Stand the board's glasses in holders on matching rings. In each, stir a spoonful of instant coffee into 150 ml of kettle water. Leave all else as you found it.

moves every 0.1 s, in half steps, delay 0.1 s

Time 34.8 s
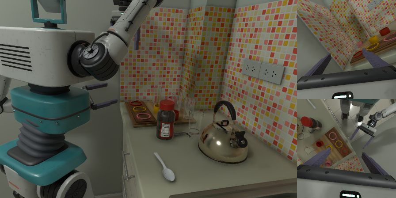C518 R472517508500600500414500550128e500464440 L453580521584490553551547428128e321587476

hold
hold
hold
hold
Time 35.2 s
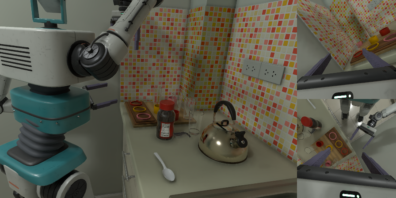C518 R472517508500600500414500550128e500464440 L453580521584490553551547428128e321587476

hold
hold
hold
hold
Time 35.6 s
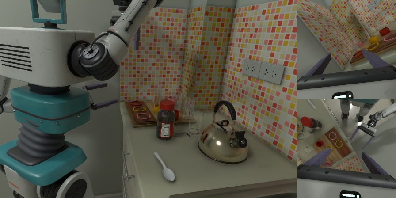C518 R472517508500600500414500550128e500464440 L453580521584490553551547428128e321587476

hold
hold
hold
hold
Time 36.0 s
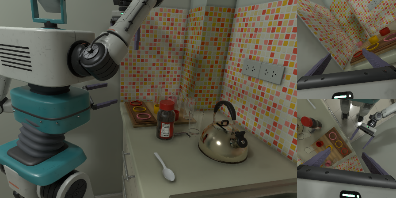C518 R472517508500600500414500550128e500464440 L453580521584490553551547428128e321587476

hold
hold
hold
hold
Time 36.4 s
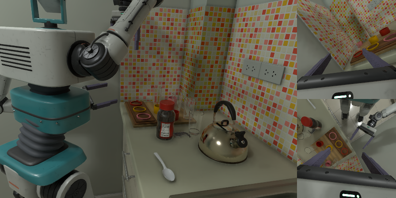C518 R472517508500600500414500550128e500464440 L453580521584490553551547428128e321587476

hold
hold
hold
hold
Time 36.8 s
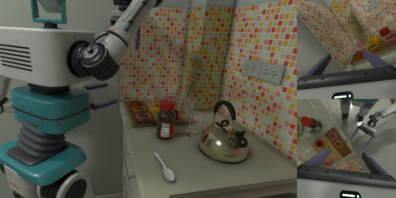C518 R472517508500600500414500550128e500464440 L453580521584490553551547428128e321587476

hold
hold
hold
hold
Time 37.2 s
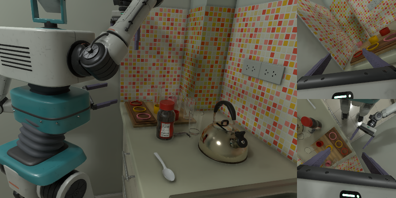C518 R472517508500600500414500550128e500464440 L453580521584490553551547428128e321587476

hold
hold
hold
hold
